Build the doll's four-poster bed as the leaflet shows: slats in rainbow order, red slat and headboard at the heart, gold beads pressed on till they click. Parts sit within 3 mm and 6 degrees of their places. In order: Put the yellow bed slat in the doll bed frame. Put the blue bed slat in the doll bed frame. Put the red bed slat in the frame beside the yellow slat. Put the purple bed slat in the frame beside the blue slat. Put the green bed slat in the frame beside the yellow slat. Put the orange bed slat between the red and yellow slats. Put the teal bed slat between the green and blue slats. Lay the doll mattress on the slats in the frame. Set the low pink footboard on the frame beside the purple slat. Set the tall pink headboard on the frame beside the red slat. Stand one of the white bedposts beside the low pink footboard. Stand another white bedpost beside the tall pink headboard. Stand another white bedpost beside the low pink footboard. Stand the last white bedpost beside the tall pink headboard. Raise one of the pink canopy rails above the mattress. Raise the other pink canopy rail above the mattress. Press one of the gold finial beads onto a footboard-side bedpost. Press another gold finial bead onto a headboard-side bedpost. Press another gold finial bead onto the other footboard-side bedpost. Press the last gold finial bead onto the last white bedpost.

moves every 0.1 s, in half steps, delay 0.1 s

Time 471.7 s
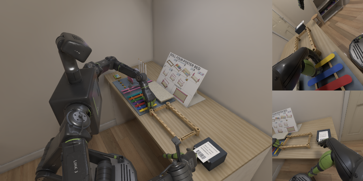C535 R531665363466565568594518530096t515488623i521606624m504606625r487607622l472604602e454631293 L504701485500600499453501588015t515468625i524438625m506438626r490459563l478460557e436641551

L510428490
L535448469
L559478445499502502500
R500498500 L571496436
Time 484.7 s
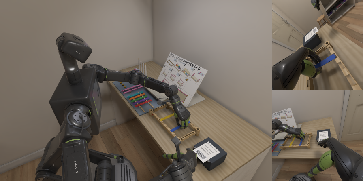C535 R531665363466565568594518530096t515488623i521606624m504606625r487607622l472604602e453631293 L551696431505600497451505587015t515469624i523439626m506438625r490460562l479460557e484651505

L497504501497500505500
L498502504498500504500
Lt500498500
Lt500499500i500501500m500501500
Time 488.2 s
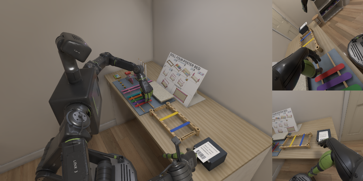C535 R531664363466565568594518530096t515488623i521606624m504606625r487607622l472604602e454630293 L499692497500600500452501588020t515471624i524435626m506436626r490460566l479461559e427634554

L485540519
L495528504
hold
hold
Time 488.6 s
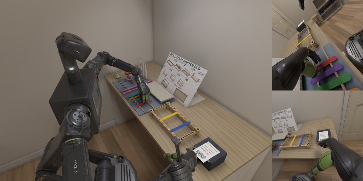C535 R531665363466565568594518530096t515488623i521606624m504606625r487607622l472604602e454630293 L496698501500600500453500588020t515471624i524435626m506436626r490460566l479461559e422632555

hold
L499498502
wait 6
L499498497
hold
hold
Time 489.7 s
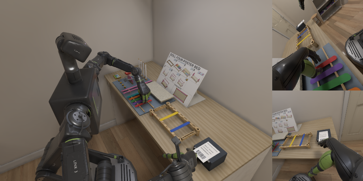C535 R531665363466565568594518530096t515488623i521606624m504606625r487607622l472604602e454630293 L496698501500600500452500588020t515471624i524435626m506436626r490460566l479461559e422632555

hold
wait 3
L501510498
L502520496498500499500
L501518498
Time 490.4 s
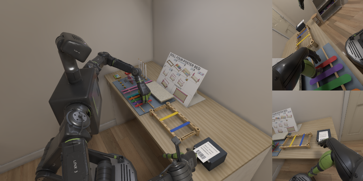C535 R531665363466565568594518530096t515488623i521606624m504606625r487607622l472604602e454630293 L496700501500600500453500588020t515471624i524435626m506436626r490460566l479461559e423633555

L501512498
L498512499
L498512499
hold
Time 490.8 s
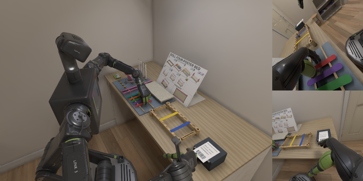C535 R531665363466565568594518530096t515488623i521606624m504606625r487607622l472604602e454630293 L496703500500600499453501588020t515471624i524435626m506436626r490460566l479461559e423634555

hold
L499498502t500495500i500506500m500506500
hold
Lt500495500i500506500m500506500
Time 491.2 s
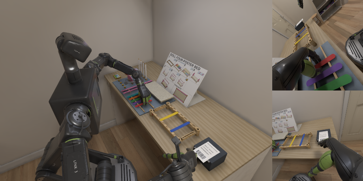C535 R531665363466565568594518530096t515488623i521606624m504606625r487607622l472604602e454630293 L496704500500600499453501588016t515469625i524438626m506438626r490460566l479461559e424635555

Lt500497499i500502499m500501499
Lm500501499r500500499l500500499
Lr500500498l500500498
Lr500500497
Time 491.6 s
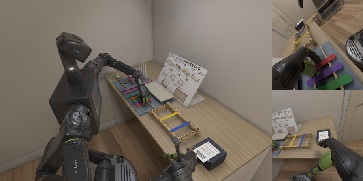C535 R531665363466565568594518530096t515488623i521606624m504606625r487607622l472604602e454630293 L496704500500600499453501588015t515470625i524439626m506439626r490460565l479461559e424635555

Ll500500498
hold
L498496499
L498478499
L500456500
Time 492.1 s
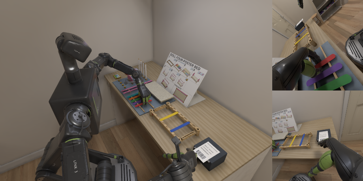C535 R531665363466565568594518530096t515488623i521606624m504606625r487607622l472604602e454630293 L496703500500600499453501588015t515470625i524439626m506439626r490460563l479460557e423634555

L504438497
L512430490
L534450471e540510494
L557476449e571530486
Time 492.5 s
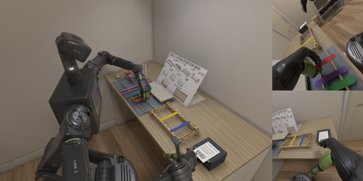C535 R530664363466565568594518530096t515488623i521606624m504606625r487607622l472604602e454630293 L498690499501600499452501588015t515470625i524439626m506439626r490460563l479460557e423632555

L571494440
L572504437
L571508436
L569506439
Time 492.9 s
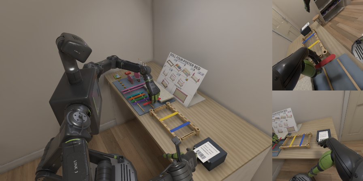C535 R531665363466565568594518530096t515488623i521606624m504606625r487607622l472604602e454631293 L512690487500600499453501588015t515470625i524439626m506439626r490460563l479460557e440640550

L562504443498500499500
L554506450
L539512464t501496499m500502499
L523516478
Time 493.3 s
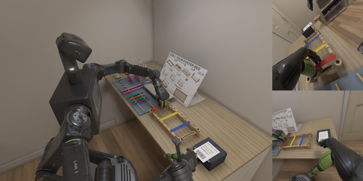C535 R531665363466565568594518530096t515488623i521606624m504606625r487607622l472604602e453631293 L527692473499600498453501588015t515470624i524439626m506439626r490460563l479460557e457646541

L509512491
hold
hold
hold
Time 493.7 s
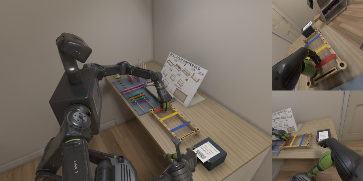C535 R531665363466565568594518530096t515488623i521606624m504606625r487607622l472604602e453631293 L530694471500600498453501588015t515469624i524439626m506439626r490460563l479460557e460648538

hold
hold
L496498503
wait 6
L497500501501504494500
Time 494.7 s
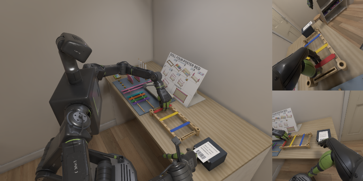C535 R531665363466565568594518530096t515488623i521606624m504606625r487607622l472604602e453631293 L529694472500600498453501588015t515469624i524439626m506439626r490460563l479460557e460648538

L496504500500506487500
L497506501
L497506501
L498504499
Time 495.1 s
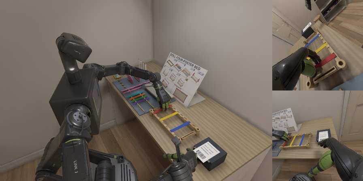C535 R531665363466565568594518530096t515488623i521606624m504606625r487607622l472604602e453631293 L529695471506600499455504589015t515469624i524439626m506439626r490460563l479460557e458648539

L496502498
L497504501498500504500
L497504501497500505500
L499502502
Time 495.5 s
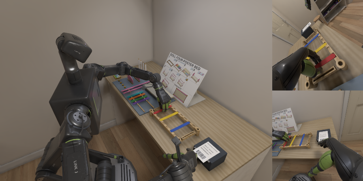C535 R531665363466565568594518530096t515488623i521606624m504606625r487607622l472604602e453631293 L529696471505600498455504589015t515469624i524439626m506439626r490460563l479460557e458649538

L499498502499500502500t500497499m500501499
Lt500499500i500501500m500501500
Lt500501500i500499500m500499500
Lt500503500i500497500m500497500
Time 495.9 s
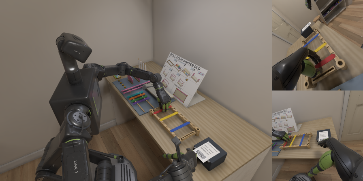C535 R531665363466565568594518530096t515488623i521606624m504606625r487607622l472604602e453631293 L529697471503600497455504589015t515470624i524439626m506439625r490460563l479460557e458649538

Lt500503500i500496500m500496500
Lt500503500
Lt500501500i500498500m500497500r500500502l500500501
Lt500499500m500499500l500500502
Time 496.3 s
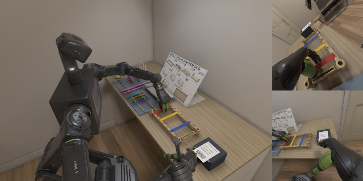C535 R531665363466565568594518530096t515488623i521606624m504606625r487607622l472604602e453631293 L529697471503600497455504589022t515473624i524435626m506436626r490460563l479460557e458649538

Lt500499500r500500502
Lr500500502
Ll500500501
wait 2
L497478501
L495456504
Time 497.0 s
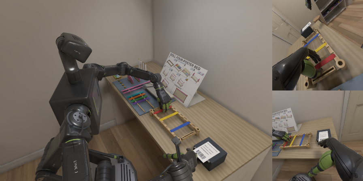C535 R531665363466565568594518530096t515488623i521606624m504606625r487607622l472604602e453631293 L529697471503600497455504589022t515472624i524435626m506434626r490460566l478461559e458649538

L480454521
L461466538t500498500i500502500m500501500
L443486556i500501500e442472541
L432506568501498503500t500499500
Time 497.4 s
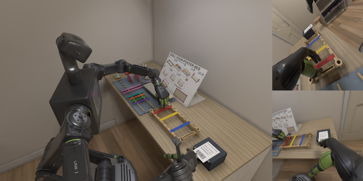C535 R531665363466565568594518530096t515488623i521606624m504606625r487607622l472604602e453631293 L525689475503600497455504589022t515472624i524435626m506435626r490460566l478461559e454645542

L427518572
L427518572
L429518573502500501500
L431516570503498504500
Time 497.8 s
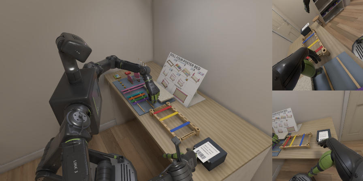C535 R531665363466565568594518530096t515488623i521606624m504606625r487607622l472604602e453631293 L510691491502600498454503589020t515471624i524436626m506435626r490460566l478461559e436639552

L434516564
L439516558
L457520543502500501500
L472522526
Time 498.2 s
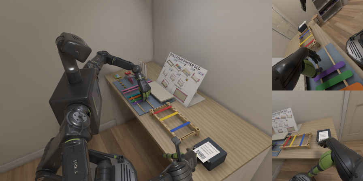C535 R531665363466565568594518530096t515488623i521606624m504606625r487607622l472604602e454631293 L495695505501600499453501588020t515471624i524436626m506435626r490460566l478461559e420629556

L487514511
L498504504
hold
hold
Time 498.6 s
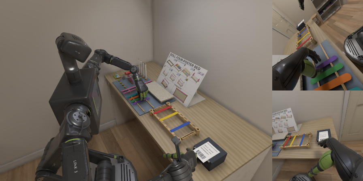C535 R531665363466565568594518530096t515488623i521606624m504606625r487607622l472604602e454631293 L492698509501600500453501588020t515471624i524436626m506435626r490460566l478461559e417627556

hold
hold
hold
L499498497
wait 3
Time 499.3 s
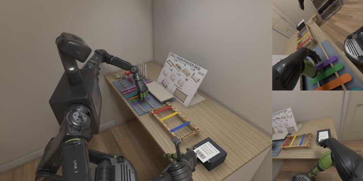C535 R531664363466565568594518530096t515488623i521606624m504606625r487607622l472604602e454631293 L492698508500600500453500588020t515471624i524436626m506435626r490460566l478461559e417628556

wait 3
L500510500
L499518497499500502500
L499518497
L501514498
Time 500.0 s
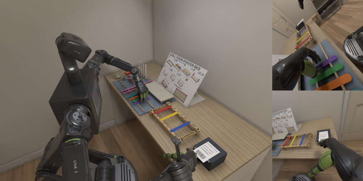C535 R531664363466565568594518530096t515488623i521606624m504606625r487607622l472604602e454631293 L492700508500600499453500588020t515471624i524436626m506435626r490460566l478461559e418629556

L500512500
L498510499
L498506499
hold
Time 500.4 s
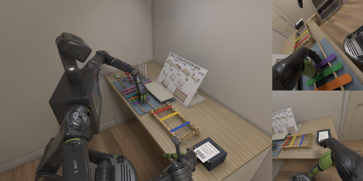C535 R531665363466565568594518530096t515488623i521606624m504606625r487607622l472604602e454631293 L492704508499600499453500588020t515471624i524436626m506435626r490460566l478461559e419630556

hold
Lt500495500i500506500m500506500
hold
Lt500495500i500506500m500506500
Lt500497499i499502499m500502499
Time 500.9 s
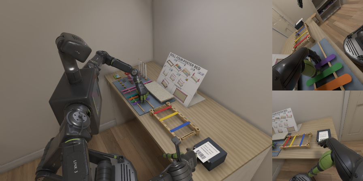C535 R531664363466565568594518530096t515488623i521606624m504606625r487607622l472604602e454631293 L492704508500600499453500588015t515469625i524439626m506439626r490460566l478461559e419630556

Lt500496499i499502499r500500498l501500499
Ll501500498
Lr500500497
Lr500499498
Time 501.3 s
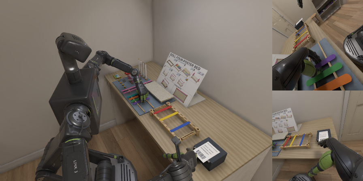C535 R531664363466565568594518530096t515488623i521606624m504606625r487607622l472604602e454631293 L492704508500600499453500588015t515469625i524439626m507439626r490460564l479460558e419630556

hold
L500496500
L500476500
L500452500
L506432494
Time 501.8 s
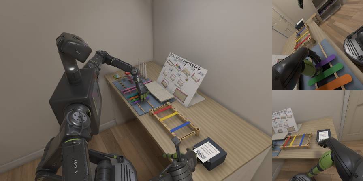C535 R531665363466565568594518530096t515488623i521606624m504606625r487607622l472604602e454631293 L492700508500600499453500588015t515469625i524439626m507439626r490459563l479460557e419629556

L513426480
L533448454
L553478431500498500500
L561494419e584548484
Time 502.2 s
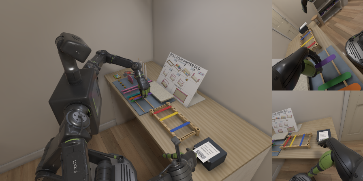C535 R530664363466565568594518530096t515488623i521606624m504606625r487607622l472604602e454631293 L497688501500600499453500588015t515469625i524439626m507439626r490459563l479460557e421629556

L560500417
L560500417
L558500417
L558500417
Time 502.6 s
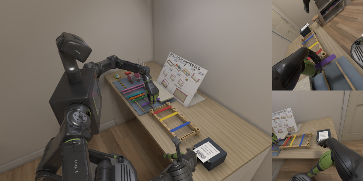C535 R531665363466565568594518530096t515488623i521606624m504606625r487607622l472604602e454631293 L511689482499600500452500588015t515469625i524439626m507439626r490459563l479460557e440640550

L558502417
L557502419
L559500420
L559500420
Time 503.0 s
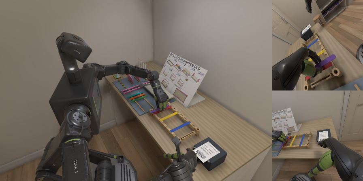C535 R531665363466565568594518530096t515488623i521606624m504606625r487607622l472604602e454631293 L523690466499600500452500588015t515469625i524439626m507439626r490459563l479460557e459647539

L557500419e571506431
L558500417e566500427
L560500418e562498422
L559500420
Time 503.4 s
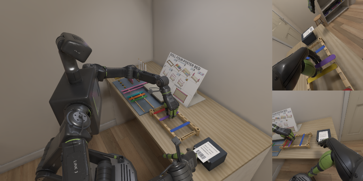C535 R531665363466565568594518530096t515488623i521606624m504606625r487607622l472604602e453630293 L536690448499600500452500588015t515469625i524439626m507439626r490459563l479460557e475649523

L558502422
L554500425
L548502432
L535508451
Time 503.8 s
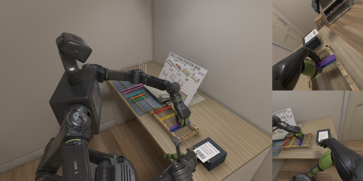C535 R531665363466565568594518530096t515488623i521606624m504606625r487607622l472604602e453630293 L551691428499600500452500588015t515469625i524439626m507439626r490459563l479460557e486648503

L522516471
L510512490
hold
hold
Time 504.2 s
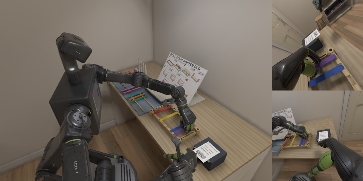C535 R531665363466565568594518530096t515488623i521606624m504606625r487607622l472604602e453630293 L556694422499600499452500588015t515469625i524439626m507439626r490459563l479460557e489648493

hold
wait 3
L496496503
hold
hold
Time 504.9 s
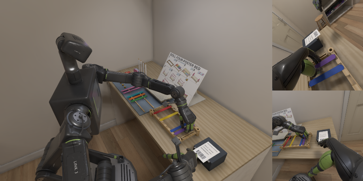C535 R531665363466565568594518530096t515488623i521606624m504606625r487607622l472604602e453630293 L556693422499600499452500588015t515469625i524439626m507439626r490459563l479460557e489648493

hold
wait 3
L498506504501500494500
L498512504503498490500
L498510504501498494500
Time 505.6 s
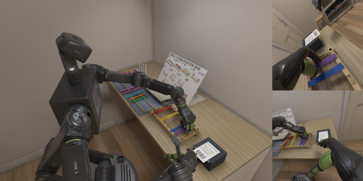C535 R531665363466565568594518530096t515488623i521606624m504606625r487607622l472604602e453630293 L556695423502600500452501588015t515469625i524439626m507439626r490459563l479460557e489648494

L498506499
hold
L496500500
L496502500498500504500
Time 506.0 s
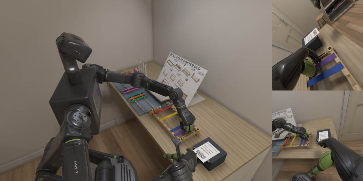C535 R531665363466565568594518530096t515488623i521606624m504606625r487607622l472604602e453630293 L556696423504600500451502587015t515469625i524439626m507439626r490459563l479460557e488650495

L497504501497500505500
hold
L498500504499500502500t501497499i500501500l500500499
Lt500499500m500501500l500500499
